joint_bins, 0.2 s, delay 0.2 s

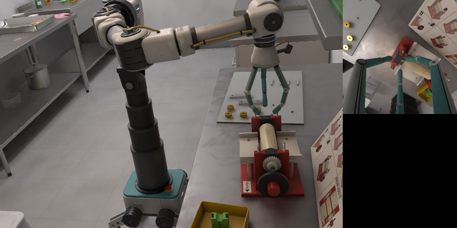R joints 94 62 -85 75 -91 97 -82, 575 -418 177, 0 0 -100, 10 -100 0, 45, tips 0 -33 200, 23 14 199, -23 15 199. Torso joints 387. Base. Camera 590 -1459 727, -26 85 -46, 97 22 -13

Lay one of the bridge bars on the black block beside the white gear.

125 123 130 148 131 127 155 68 128 128 128 128 128 128 128 128 128 128 128 128 128
